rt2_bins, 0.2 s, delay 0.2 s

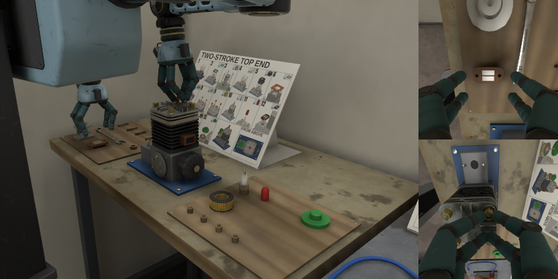R 403 54 195, -3 -17 -99, 97 -23 1, 7, tips 18 -11 131, 19 13 131, -19 5 130, -19 -6 130. L 359 360 63, 0 0 -100, 98 -21 0, 64, tips 18 40 131, 19 -40 131, -19 -40 131, -19 40 131. Base. Camera -278 -561 412, 74 57 -34, 61 -79 0

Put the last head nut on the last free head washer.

0 126 133 128 128 128 38 255 128 128 128 128 128 128 128 128 128 128 128 128 128 128 128 128 128 128 109 128 128 128 128 128 128 128 128 128 128 128 128 128 128 128
